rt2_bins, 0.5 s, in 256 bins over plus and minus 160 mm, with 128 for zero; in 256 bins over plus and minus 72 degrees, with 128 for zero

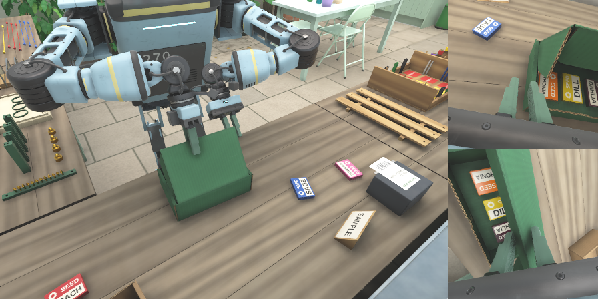R 510 -55 167, 40 3 -91, 91 7 41, 25. L 442 103 115, 77 5 -64, 6 -100 0, 16. Base. Camera 1037 -188 634, -69 29 -66, 39 92 0

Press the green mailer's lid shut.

0 103 126 87 132 79 127 200 163 210 136 157 150 121 204 128 128 128
